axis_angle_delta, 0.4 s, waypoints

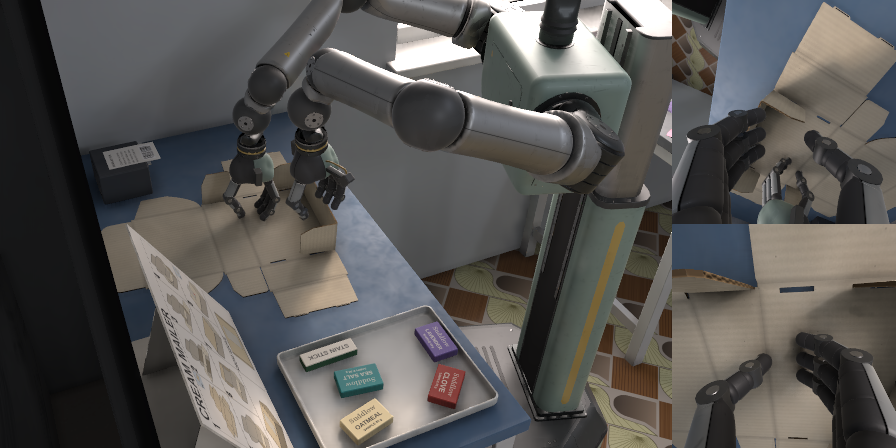R 627 -76 822, 6 1 -100, -96 -26 -6, 26, tips 0 -22 145, 23 21 147, 0 21 146, -23 20 146. L 497 64 933, -6 -12 -99, 79 60 -12, 42, tips 0 32 145, 23 -28 147, 0 -28 147, -23 -28 147. Base. Camera 597 1234 1820, -9 -78 -62, -99 11 1

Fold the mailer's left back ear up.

right position: -0.1 -0.1 -1.2; rotation: -0.18 -0.94 -0.28 0.2; gripper: 3.3; thumb: 0.0 -0.1 0.0; index: 0.0 0.2 0.1; middle: 0.0 0.6 0.2; ring: 0.0 1.0 0.3
left position: 4.1 4.5 -0.5; rotation: -0.24 0.15 0.96 28.2; gripper: 3.9; thumb: 0.0 -0.2 0.0; index: 0.0 0.0 0.0; middle: 0.0 0.0 0.0; ring: 0.0 0.0 0.0
base: 0.0 0.0 0.0
